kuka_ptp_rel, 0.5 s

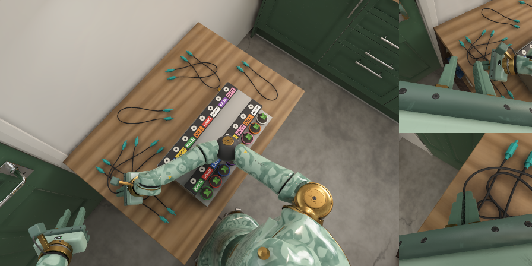R joints 86 8 -76 79 -147 73 7, 632 90 30, 46 43 -77, 69 -72 1, 3. L joints 109 50 -72 92 -105 79 -25, 638 195 248, 49 -52 -70, -72 -70 1, 30. Torso joints 225. Base. Camera 373 21 1030, 15 -29 -95, -80 -60 5

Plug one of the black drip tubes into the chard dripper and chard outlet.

R: PTP_REL {A1 8.78, A2 3.62, A3 4.35, A4 -1.15, A5 11.92, A6 4.76, A7 -12.20}
R: GRIP(4.4)
L: PTP_REL {A1 -0.37, A2 -0.29, A3 -0.05, A4 1.04, A5 -0.64, A6 -0.57, A7 1.51}
